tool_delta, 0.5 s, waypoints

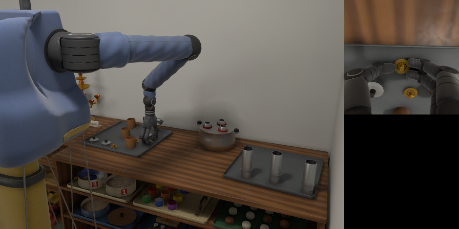R -135 813 1868, 0 100 1, -51 1 -86, 26, tips 0 -26 159, 15 22 160, -15 22 160. Base. Camera 823, 0 32 95, 100 1 0

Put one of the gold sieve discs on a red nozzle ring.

R516489462500500502485t500503499i500499500m500497499 B500500500
